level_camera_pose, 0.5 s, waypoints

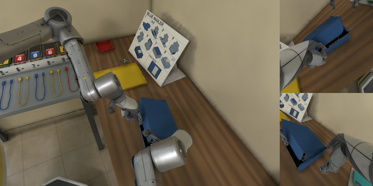R 115 666 340, -15 97 19, 76 -1 65, 47, tips 11 6 134, 16 93 135, 7 47 81, -11 44 72. L -69 707 477, -28 96 -7, -93 -29 -23, 0, tips 27 -85 101, 31 -121 131, 5 -43 70, -11 -41 63. Base. Camera 795, 0 74 68, 100 1 0
R529667335485597519576499565047t500500500i500500500m500500500r500500500 L483677369472596493407471477000t500500500i500500500m500500500r500500500 B500500500

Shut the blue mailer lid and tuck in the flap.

R523661344493600505548499588034t502509491i500490490r500499500 L483677369471596493407471477000i501503501m500500499
